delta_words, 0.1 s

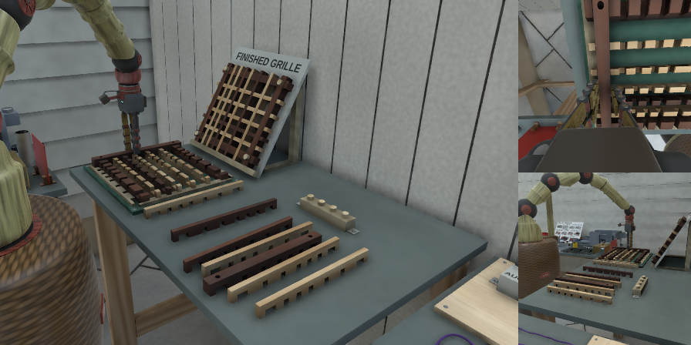R -394 475 1335, -1 100 1, 62 1 -78, 23. Base. Camera 1386, 1 39 92, 100 -2 0

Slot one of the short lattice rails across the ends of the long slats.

R down 1 tipnear 1 tipright 1 open 15 B500500500
